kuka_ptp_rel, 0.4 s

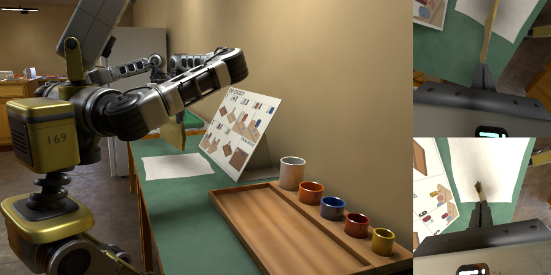R joints 113 22 -95 101 111 -83 7, 398 -16 169, 4 11 -99, -94 33 0, 2. L joints 99 40 -81 93 -77 101 -54, 460 167 169, -3 -9 -100, -94 33 0, 2. Torso joints 306. Base. Camera -339 -816 399, 72 65 -27, 67 -74 0

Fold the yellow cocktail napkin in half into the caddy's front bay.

R: PTP_REL {A1 1.00, A2 16.65, A3 1.28, A4 13.59, A5 1.01, A6 -2.95, A7 -8.52}
R: GRIP(0.0)
L: PTP_REL {A1 1.45, A2 -6.57, A3 0.59, A4 9.89, A5 2.43, A6 -3.42, A7 22.84}
L: GRIP(0.0)
